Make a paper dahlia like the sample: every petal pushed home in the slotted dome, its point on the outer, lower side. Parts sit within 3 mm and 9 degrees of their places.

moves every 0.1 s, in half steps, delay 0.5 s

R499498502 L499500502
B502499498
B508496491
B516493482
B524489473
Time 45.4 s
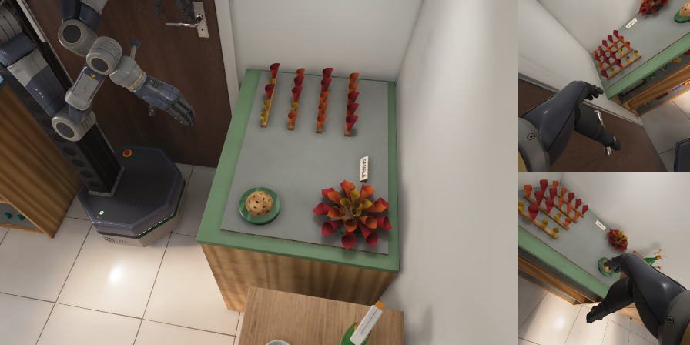C555 R428693436500600500599500485096t515488623i521606624m504606625r487607622l472604602e353701440 L415690547500600500401500515096t515512623i521394624m504394625r487393622l472396602e351676502

B531485464
L503500495 B538481457
B543478451
B547476445
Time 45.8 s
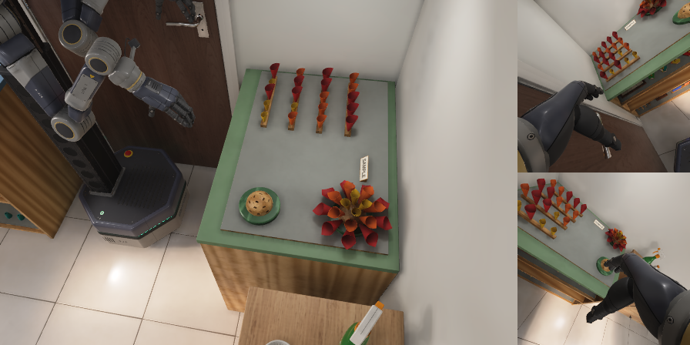C555 R428693432500600500598500482096t515488623i521606624m504606625r487607622l472604602e354701437 L419690543500600499402500518096t515512623i521394624m504394625r487393622l472396602e354676499

B550474441
B553472438
B555471436
B556471435
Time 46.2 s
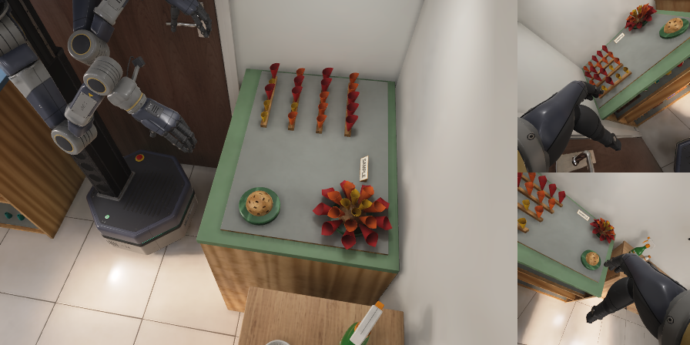C555 R432693407500600500595500470096t515488623i521606624m504606625r487607622l472604602e358701422 L437690519500600500405500530096t515512623i521394624m504394625r487393622l472396602e366675483

B555471435
B553472437
B550474441
B547476446
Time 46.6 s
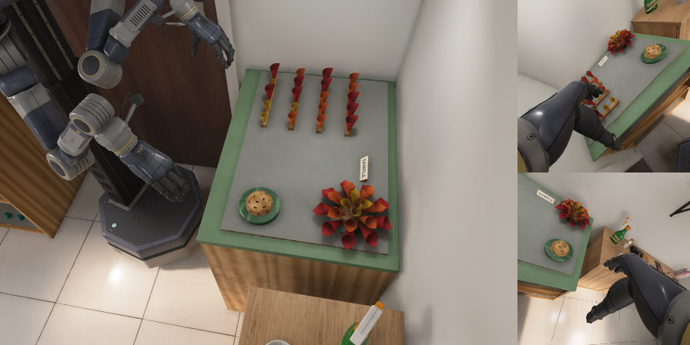C555 R430693375500600500589500454096t515488623i521606624m504606625r487607622l472604602e360701405 L454690484500600500411500545096t515512623i521394624m504394625r487393622l472396602e376675465

B542479451
B536482458
B530485465
B523489473
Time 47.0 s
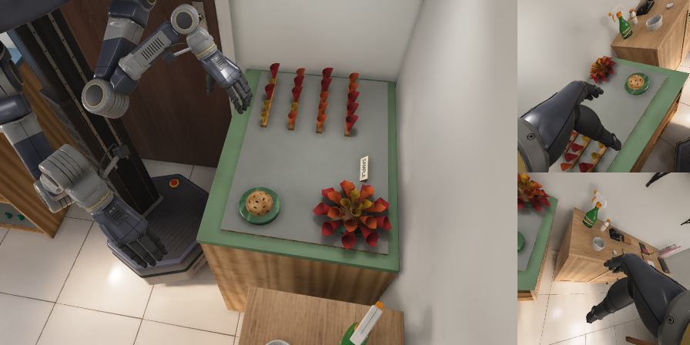C555 R422693337500600500578500438096t515488623i521606624m504606625r487607622l472604602e359701381 L466690440500600500421500562096t515512623i521394624m504394625r487393622l472396602e386676436

B516493482
B508497491
hold
hold
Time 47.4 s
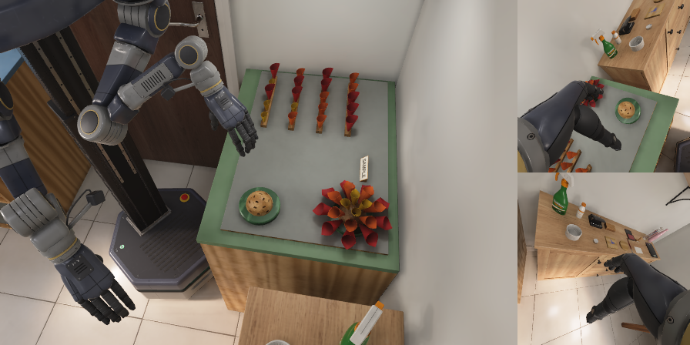C555 R411694311500600500569500427096t515488623i521606624m504606625r487607622l472604602e355701363 L470690407500600500431500572096t515512623i521394624m504394625r487393622l472396602e390676413

R499498504
hold
hold
hold
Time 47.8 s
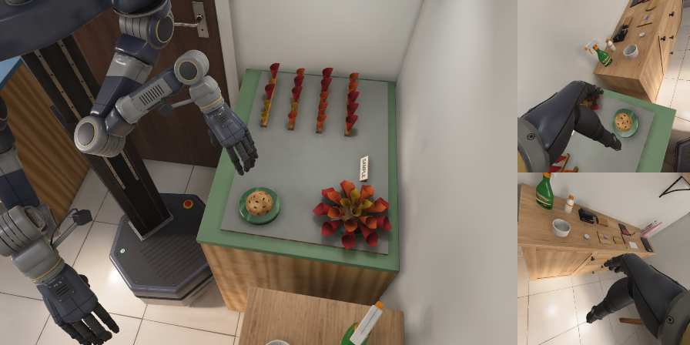C555 R407693304500600500565500424096t515488623i521606624m504606625r487607622l472604602e352701356 L470690396500600500435500576096t515512623i521394624m504394625r487393622l472396602e391676404

hold
hold
hold
hold
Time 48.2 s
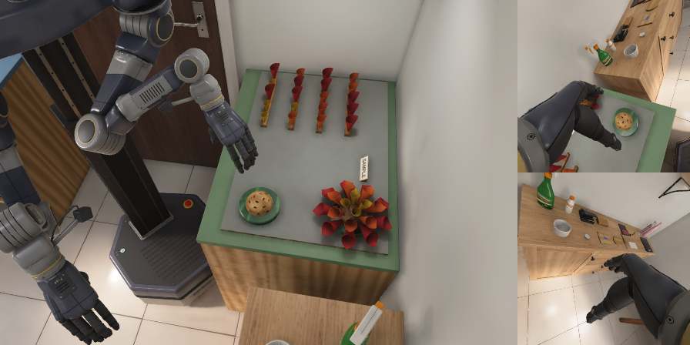C555 R407693305500600500565500424096t515488623i521606624m504606625r487607622l472604602e352701356 L470690397500600500435500576096t515512623i521394624m504394625r487393622l472396602e391676404

Lm500502500
Li498500500m500519499r500511501l500502501
Li496500500m500544485r500542494l502524507
Li495500500m501555462r502563467l506554496
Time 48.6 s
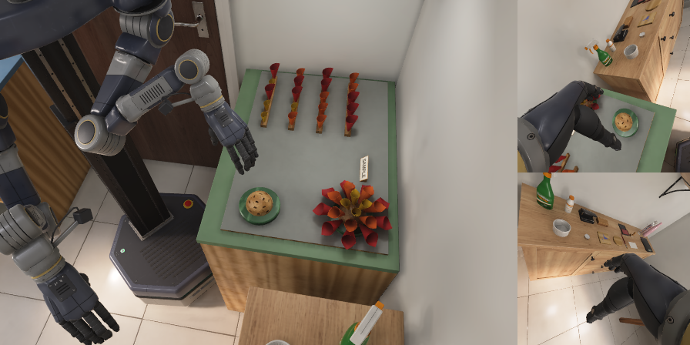C555 R407693304500600500565500424096t515488623i521606624m504606625r487607622l472604602e352701356 L470690397500600500435500576096t515512623i521394624m504394625r487393622l472396602e391676404

Lm502541456r503551448l507561468
Li498500500m502518469l505539455
Lm501504487l501511465
Lm500501494l500499484
Lt500499500i500501500m500500495r500499495l500499494
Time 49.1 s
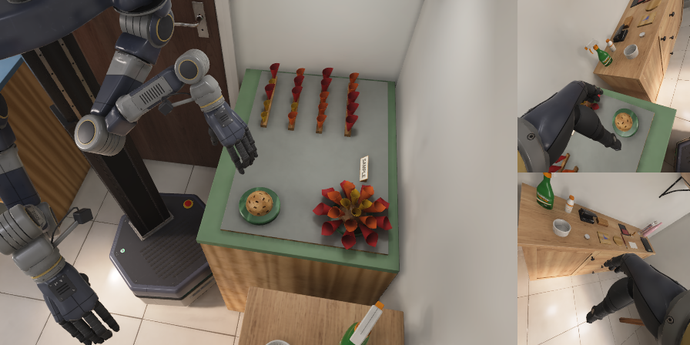C555 R407693304500600500565500424096t515488623i521606624m504606625r487607622l472604602e352701356 L470690397500600500435500576086t515512623i518395624m504428617r487423620l473411608e391676404

R501500504502498499500 L502500508t500491501i500509501m500500497
R503504505503494497500 L504502514t500487501i500511501
R508508508507490496500 L504502514t500485501i500515501
R511512512511484495500 Lt500487500i500514500
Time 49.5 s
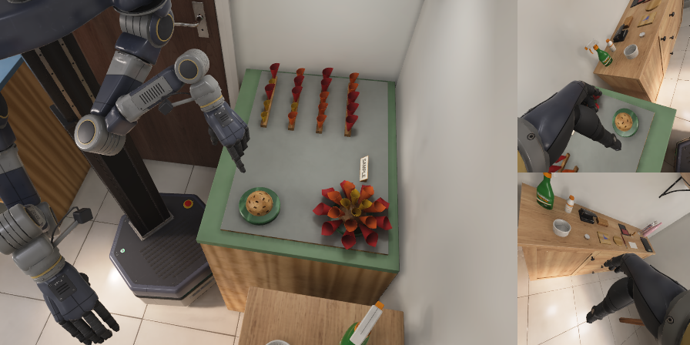C555 R407693304500600500565500424096t515488623i521606624m504606625r487607622l472604602e352701356 L470690397500600500435500576071t515512623i516395624m506456579r490461571l479462566e391676404

R514516513514480492500 L501500504t500487500i500513500
R516520514516476490500 Lt500486500i500512500
R519524516518474489500 Lt500493500i500505500m500500499r500500499l500500499
R521524517520472491500 Lt501485498i501514498m500500497r500500497l501500497
